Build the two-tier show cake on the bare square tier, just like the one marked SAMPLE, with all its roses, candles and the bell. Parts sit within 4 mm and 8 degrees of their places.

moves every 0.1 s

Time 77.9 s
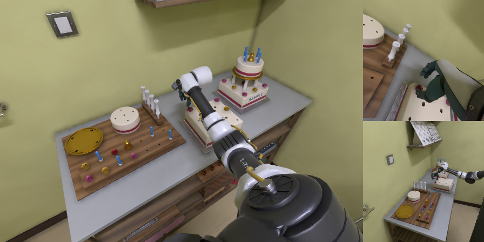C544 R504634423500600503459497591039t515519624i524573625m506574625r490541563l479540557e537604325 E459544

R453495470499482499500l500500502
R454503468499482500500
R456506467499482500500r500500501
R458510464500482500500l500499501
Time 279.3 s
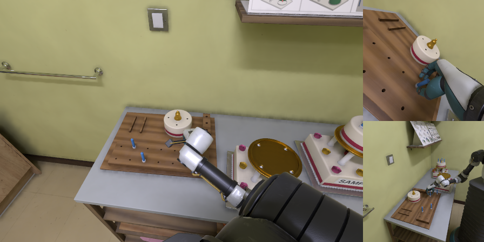C544 R509660372499600507486493599026t515526625i524568626m506567625r490540566l479539559e562626282 E459544

R499499499
Rt500507500i500494500m500495500
hold
Rt500507500i499494500m500495500
R499499500t500506500i499493500m500495500
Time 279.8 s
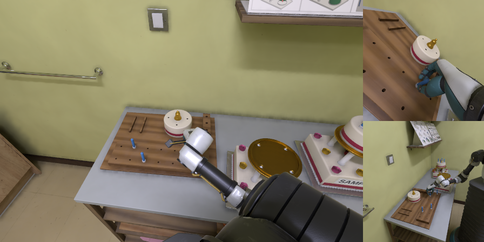C544 R509660372499600507486493599014t515533625i524561626m506562625r490540566l479539559e562626282 E459544

Rt500506500i500494500m500495500
Rt500506500i500493500m500495500
Rt500502500i500493500m500497500
Rt500505498i500498499m500498499
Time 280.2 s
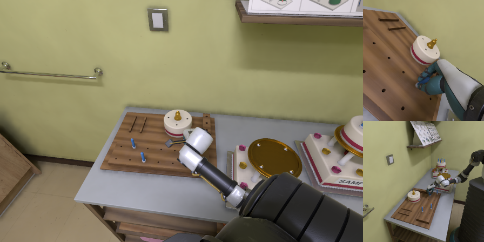C544 R508660372499600507486493599005t515536626i524554626m507559626r490540566l479539559e562626282 E459544

Rt501511496i499496497m499495497r500500499l500500499
Rt502518493i498495496m499492496r500500497l501500497
R499494499t501516494
R499485499t500511496i499497499m500493497r500500497l501501497
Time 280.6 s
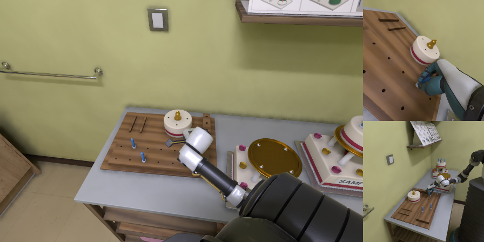C544 R509659372499600507486493599001t516540624i523552624m506559625r490540563l479539557e562626282 E459544

R500471501r500500497l501501497
R500458502
R500450506m500492497r500500497l500500498
R502447513500499500500
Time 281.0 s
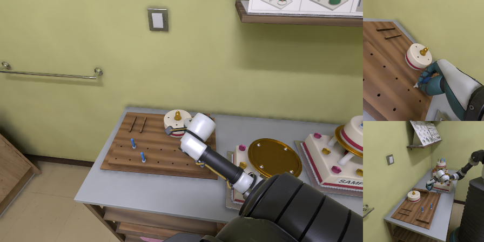C544 R509645373499600507486493599002t516539624i523553624m506559626r490540560l479540554e567621290 E459544

R503449523500497500500t499511496r500501497l500500498
R505455534500495500500m500492496
R503466543499494500500i500497499l500501498
R501476551500494500500i500498499r499501498
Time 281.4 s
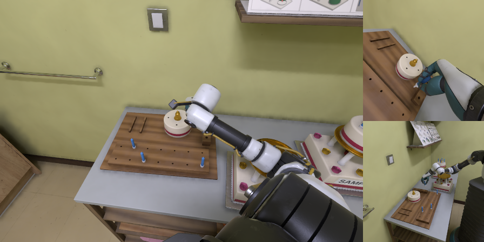C544 R511626389498600506479493598002t516539624i523552624m507559625r490541557l479540552e573606307 E459544

R497488555500494500500t499512496i499497499m499491496
R492498556501493500500t499514495m499490496r499501499l500501499
R486507555501493500500t499516494i499496499m499489495r500502499
R482514552501493500500
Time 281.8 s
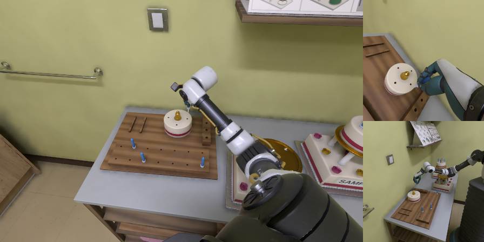C544 R508626411497600506470494595001t515540624i523552625m506559625r490543556l478541551e555608317 E459544

R478520547501493500500
R476524542501494499500
R477526534502495499500
R481526524502496499500
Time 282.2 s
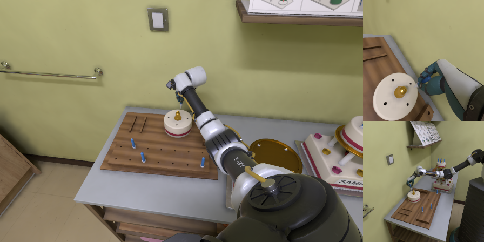C544 R500636428497600505463494593001t515540624i523552625m506559626r490543556l478542551e532603325 E459544

R488522513
R494512504
hold
Rt498510497i500500499m500491496
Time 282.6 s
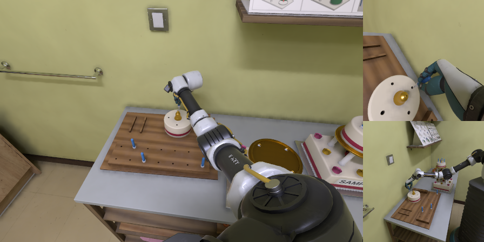C544 R498641431497600506462493592001t515540624i523552625m506559626r490543556l478542551e526601327 E459544

hold
hold
Ri500499500
hold
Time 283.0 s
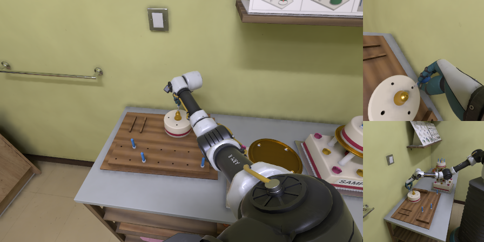C544 R498641431497600507462493592002t515539625i524553624m507559626r490543556l478542551e526601327 E459544

hold
Rt498511496i499499500m499490495
Rt498512495
R501497497
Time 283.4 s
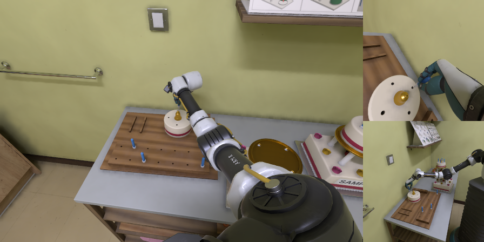C544 R497641430497600507462493592001t515539624i523553625m506559625r490543556l478542551e526601327 E459544

Rt498513495m500490495
hold
Rm500489495
hold
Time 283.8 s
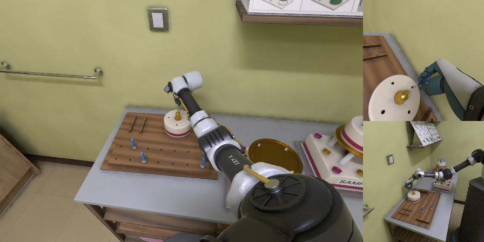C544 R498641430497600507462493592001t515539624i523552625m507559625r490543556l478542551e527601327 E459544

hold
R501498498501500501500
R501498496504500502500
R501499494506500502500
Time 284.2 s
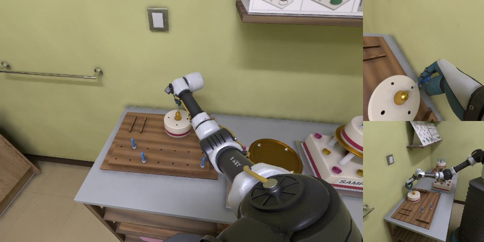C544 R498641430496600509462490592001t515539624i523552625m507559625r490543556l478542551e528603326 E459544

R500501495
R500502497
R499504498
R499505498
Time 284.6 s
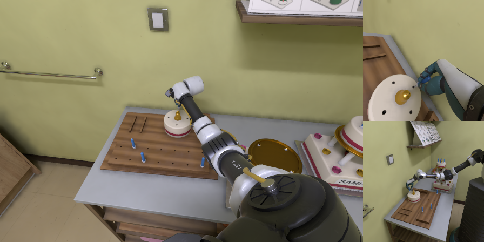C544 R498643429495599512462487592001t515539624i523552625m507559625r490543556l478542551e530605324 E459544

R499504499
R500503498
R500503498
R500505498
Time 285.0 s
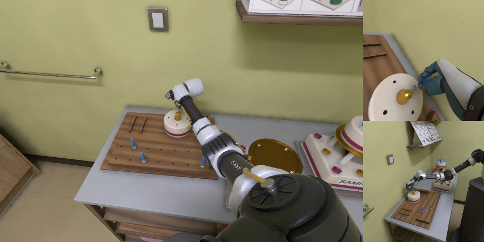C544 R498645429495599512462487592001t515539624i523552625m507559625r490543556l478542551e529606324 E459544

R500504498
R500504498
R500504498
R500504498m499488494
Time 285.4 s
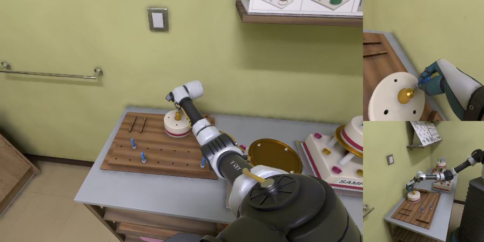C544 R498648429495599512462487592001t515539624i523552625m507559625r490543556l478542551e529606323 E459544

R500504499
R500504498
hold
R500499498
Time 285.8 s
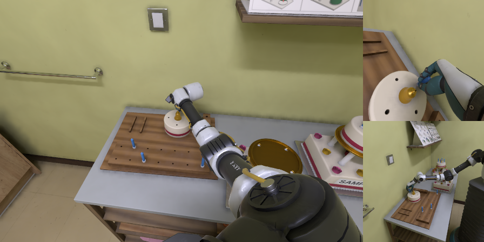C544 R498650429495599512462487592001t515539624i523552625m507559625r490543556l478542551e529606323 E459544

hold
hold
hold
Rt498507498m499493497
Rt500501500i500499500m500499500
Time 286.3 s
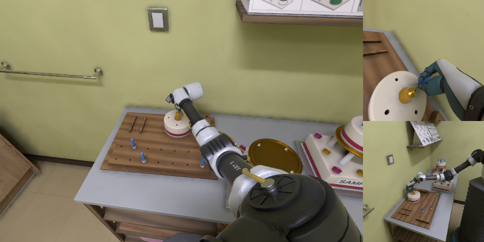C544 R498650429495599512462487592002t515539624i523552625m506559625r490543556l478542551e529606323 E459544

Rt500498500i500502500m500502500
Rt500496500i500505500m501504500
Rt500490499i500512500m500509499r500499502l500499501
Rt500490500i501515501m500510500r500498504l500499503
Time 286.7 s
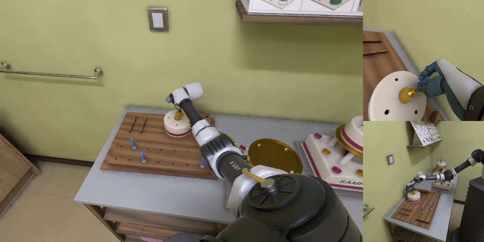C544 R498650429495599512462487592011t515534624i523557625m507563625r490543556l478541551e529606323 E459544

Rt500493500i500510501m500505500r500497505l501498506
Ri500504500m500499500r500499506
R500493498l500499502
R500484498i500499500r500500503l500500502
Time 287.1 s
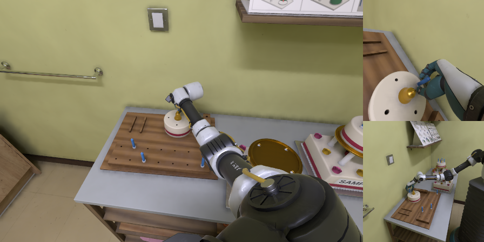C544 R498649429495599512462487592024t515527624i523567625m506567625r490541563l478539556e529606323 E459544

R500471498t500499500i500501500m500500501r500500502
R500459498m500501500r500500502
R502450496500501500500r500500502l500500502
R506445491500502500500
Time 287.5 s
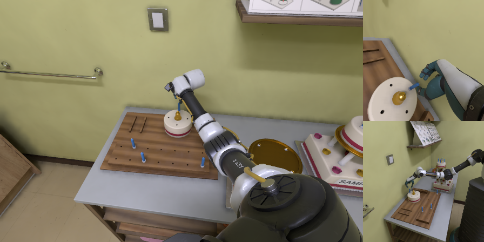C544 R498632428495599512463487592026t515527624i523568625m506568625r490541565l478539559e531604325 E459544

R513448482499505500500
R521458470499509500500l501500501
R527471460499513500500
R529485453498515500500
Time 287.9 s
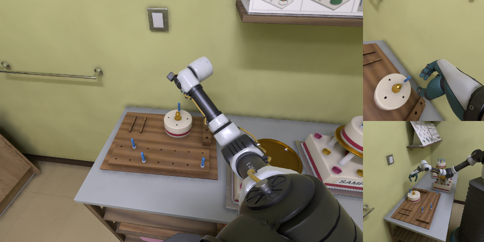C544 R506618419497599513473487596026t515527624i523568625m506568625r490541566l479539560e545606322 E459544

R528498450498515500500
R526508448498515500500
R522514447498515500500
R519518446498515500500
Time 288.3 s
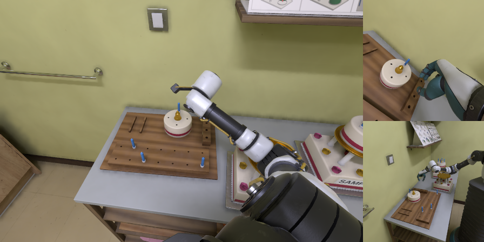C544 R517621396499599511497488599026t515527624i523568625m506568625r490541566l479539560e568605312 E459544

R516521448497515500500
R513524448497515500500
R510526449498515500500
R508528449498514500500
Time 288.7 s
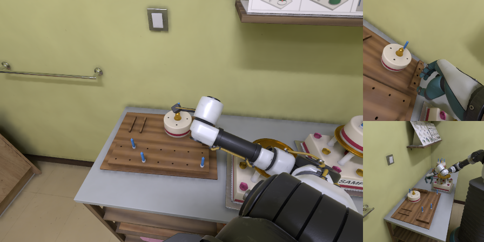C544 R522629378501600510515490598026t515527624i523568625m506568625r490541566l479539560e581603302 E459544

R506530450498514500500
R503531452498513500500
R501529457498512499500
R499526465498509499500
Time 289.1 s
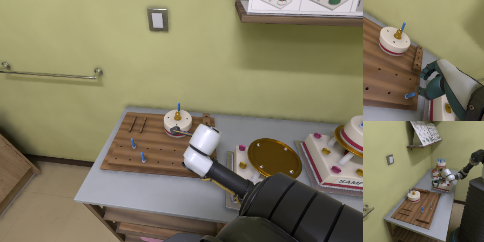C544 R524643357502600507534492594026t515527624i523568625m506568625r490541566l479539560e573621282 E459544

R499520476499506499500
R499511488
R499503497500501500500
hold
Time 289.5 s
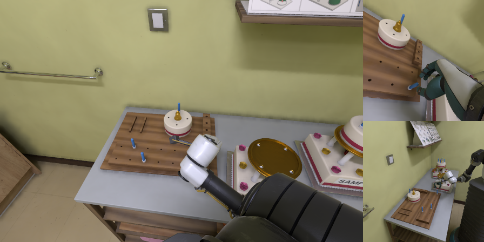C544 R524647353503600507537492592026t515527624i523568625m506568625r490541566l479539560e567626272 E459544

hold
hold
R498498499
hold
hold
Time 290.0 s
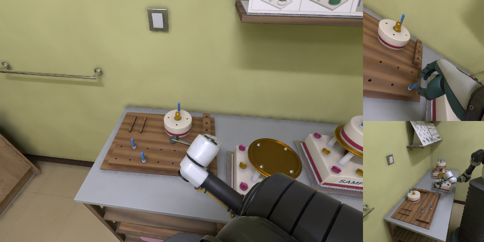C544 R524647353502600507538493592026t515527624i523568625m506568625r490541566l479539560e567626272 E459544

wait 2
R498500500
R497500501
hold
R498499501
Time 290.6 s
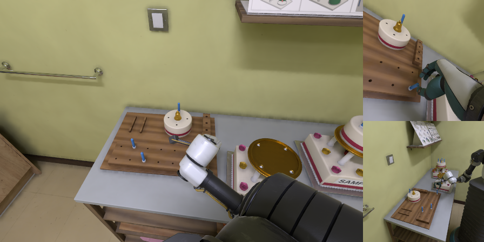C544 R524647353502600507538493592026t515527624i523568625m506568625r490541566l479539560e566627272 E459544

hold
hold
R499501499
R499510499
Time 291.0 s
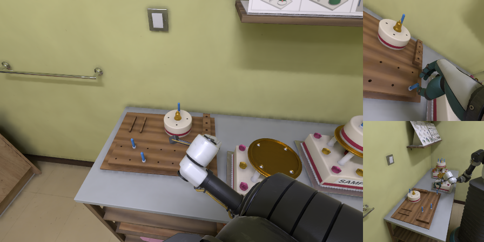C544 R524647353502600507538493592026t515527624i523568625m506568625r490541566l479539560e567627272 E459544

R498520500
R498524500
R498523499
R499518499
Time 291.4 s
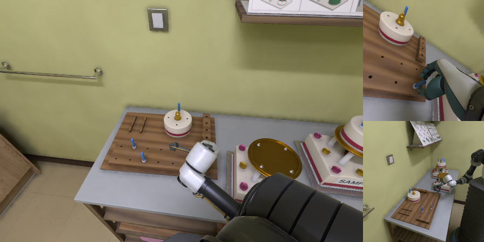C544 R524656353502600507538493592026t515527624i523568625m506568625r490541566l479539560e564628268 E459544

R499513499
R499507500
hold
hold
Rt500505500i500496500m500496500
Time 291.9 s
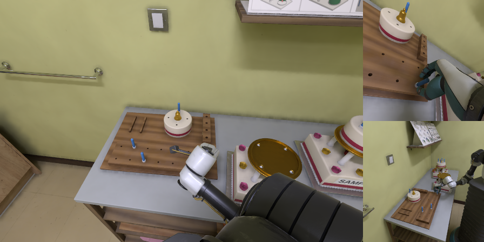C544 R524660353502600507538493592026t515527624i523568625m506568625r490541566l479539560e564629266 E459544

hold
Rt500505500i500496500m500496500
Rt500504500i500496500m500496500
Rt500504500i500496500m500496500
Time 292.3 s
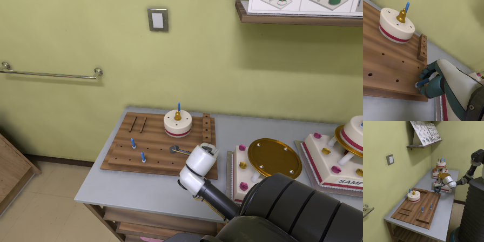C544 R524660353502600507538493592016t515532624i523563625m506563625r490541566l479539560e564629266 E459544

Rt500504500i500496500m500496500
Rt500504500i500496500m500495500
Rt500504500i500496500m500495500
Rt500504500i500496500m500495500
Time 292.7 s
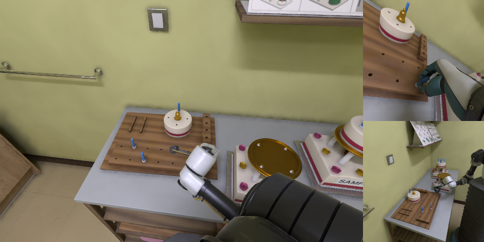C544 R524660353502600507538493592007t515536625i524558625m507558625r490541566l479539560e564629266 E459544

Rt500500499i500495500m499500500
Rt500503499i500499500m500499500
Rt501510497i499498499m500496498r500500499l500500499
Rt502515495i499496498m500493497r500500497l500500497
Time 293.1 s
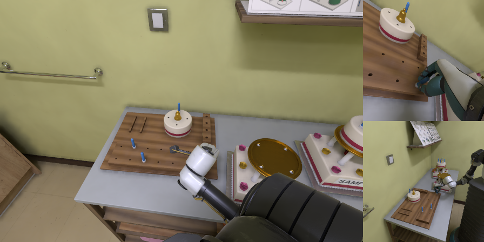C544 R524660353502600507538493592005t515536624i524557626m506557626r490541566l479539560e564629266 E459544

hold
R499497500t501512496i499494498r500500497l501500497
R499490500r500500497l501501498
R499481500l501501498
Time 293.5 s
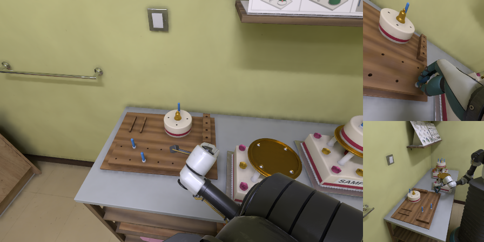C544 R524659353502600507538493592003t516538624i524557626m506556625r490540562l479539556e564628266 E459544

R498469502r500500497l500500498
R497460505500498500500
R495457515499494500500r500500497l500500498
R492459526499491499500
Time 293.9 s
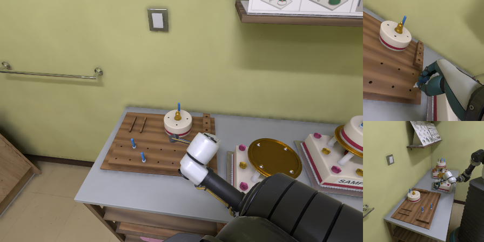C544 R523647355502600507536493593003t516538624i524557626m506556625r490540559l479540554e569625277 E459544

R490466538500487499500
R488475545500484500500r500501498l500501498
R487484549500482500500i498493497
R486490550500482500500t501513496i498492497m499493497
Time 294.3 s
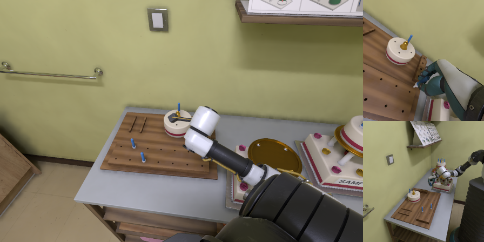C544 R520635371502600507517493598003t516538624i524557626m506556625r490541557l479541552e575613296 E459544

R486496552501482501500t501515495m499492496r499501499l500501499
R486500552501482501500t501516494i499492497r499502499
R486504552501481500500t501516494
R486506551501482500500
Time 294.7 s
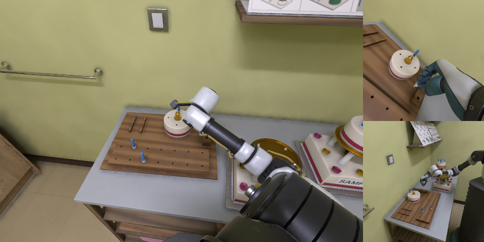C544 R514634394500600506488494599002t516539624i524556625m506556625r490543556l478542551e567611307 E459544

R487509550501482501500
R488511546501483501500
R490513538501486500500
R492513528501490500500
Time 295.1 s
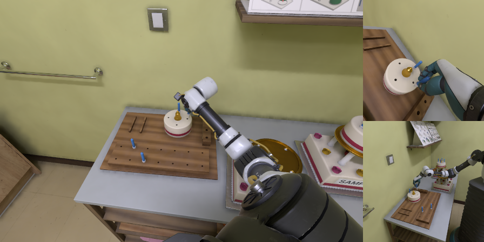C544 R510638413498600505466494594002t516539624i524556625m506556625r490543556l478542550e552610316 E459544

R495508514501494500500
hold
hold
R500499498
